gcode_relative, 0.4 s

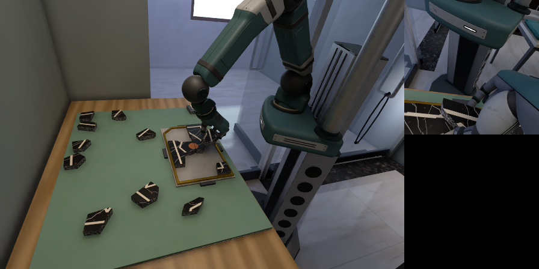R 331 225 82, 27 -34 -90, -96 -15 -23, 23, tips 15 20 124, 15 72 125, 6 45 63. Base. Camera 261 866 515, 13 -82 -56, -97 -23 11

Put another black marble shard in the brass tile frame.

G91 G1 X-9.9 Y4.0 Z-8.3 A0.2 B3.9 C6.0 S8.0
